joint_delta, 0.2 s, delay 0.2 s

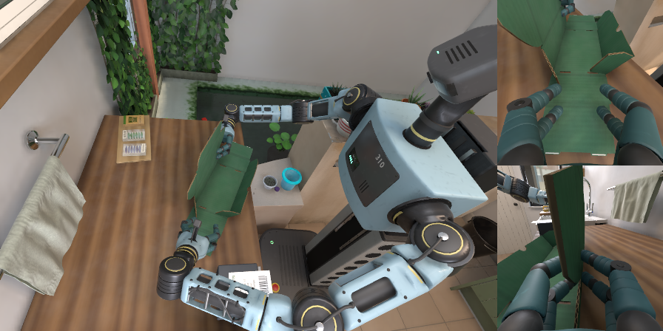R joints 21 40 -21 70 129 -75 -6, 519 -198 74, 21 97 -11, 98 -21 -1, 0, tips 19 -6 129, 19 6 130, -19 7 130, -19 -5 130. L joints 58 28 -64 52 117 -81 -6, 535 92 39, -22 -78 -59, -96 27 0, 53, tips 19 35 132, 19 -34 131, -19 -34 131, -19 34 132. Torso joints 687. Base. Camera 521 400 743, -14 -63 -76, -98 1 18

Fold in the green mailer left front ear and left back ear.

R502503496504493503505501t500524486i500463472m500458458r500542454 L533443499383494457451506t500503500i500496500m500496500r500504500 B500500500
